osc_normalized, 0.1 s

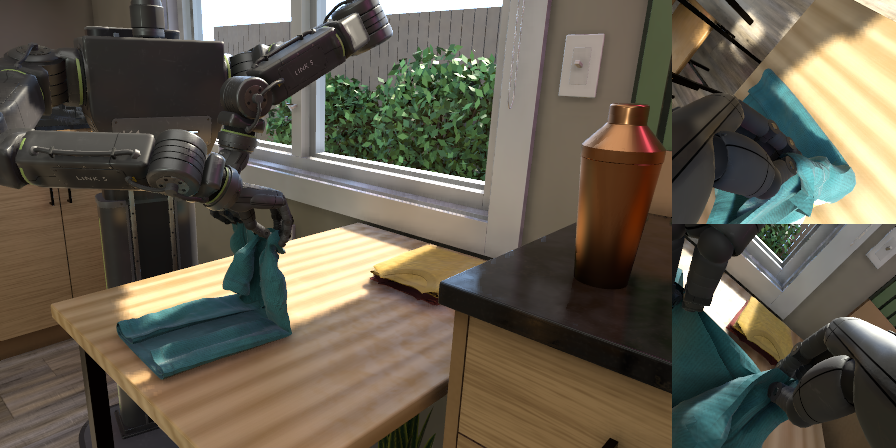R 503 67 161, -4 33 -94, -13 94 33, 0, tips 16 41 100, 18 51 106, 4 47 105, -11 42 102, -23 42 92. L 379 50 170, -6 37 -93, -12 92 38, 0, tips 16 -42 101, 20 -49 106, 6 -46 105, -11 -40 102, -23 -41 92. Base. Camera 1232 -254 421, -82 49 -28, 51 86 2

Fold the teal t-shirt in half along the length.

[0.005, -0.030, -0.017, 0.008, -0.003, 0.001, 1.00, 0.000, 0.000, 0.000, 0.000, 0.000, 0.000, 0.000, 0.000, 0.000, 0.000, 0.000, 0.000, 0.000, 0.000, 0.000, 0.004, -0.030, -0.014, 0.025, -0.002, 0.000, 1.00, 0.000, 0.000, 0.000, 0.000, 0.000, 0.000, 0.000, 0.000, 0.000, 0.000, 0.000, 0.000, 0.000, 0.000, 0.000, 0.000, 0.000, 0.000]
